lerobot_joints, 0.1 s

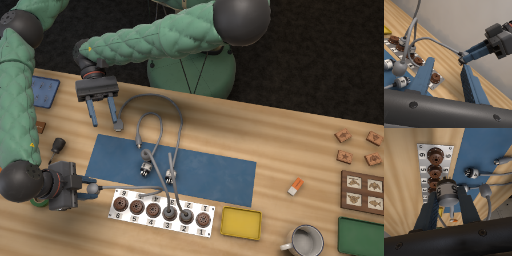R joints 88 7 -72 52 -75 98 107, 948 110 976, -28 38 -88, -85 -53 4, 30. L joints 121 14 -126 116 48 -113 151, 769 64 1012, 77 63 -13, 64 -72 28, 42. Torso joints 522. Camera 1019 432 1863, -35 -15 -93, -38 92 0
{"right_j1.pos": 88.3, "right_j2.pos": 7.4, "right_j3.pos": -71.9, "right_j4.pos": 52.2, "right_j5.pos": -74.8, "right_j6.pos": 97.7, "right_j7.pos": 106.5, "right_grip.pos": 27, "left_j1.pos": 121.2, "left_j2.pos": 13.8, "left_j3.pos": -126.0, "left_j4.pos": 116.5, "left_j5.pos": 48.1, "left_j6.pos": -113.4, "left_j7.pos": 150.8, "left_grip.pos": 39, "t1.pos": 522.4}

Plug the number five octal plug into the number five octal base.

{"right_j1.pos": 86.4, "right_j2.pos": 3.7, "right_j3.pos": -71.2, "right_j4.pos": 49.2, "right_j5.pos": -74.0, "right_j6.pos": 96.8, "right_j7.pos": 102.0, "right_grip.pos": 18, "left_j1.pos": 122.1, "left_j2.pos": 20.8, "left_j3.pos": -125.4, "left_j4.pos": 122.9, "left_j5.pos": 47.9, "left_j6.pos": -113.0, "left_j7.pos": 155.1, "left_grip.pos": 39, "t1.pos": 523.1}
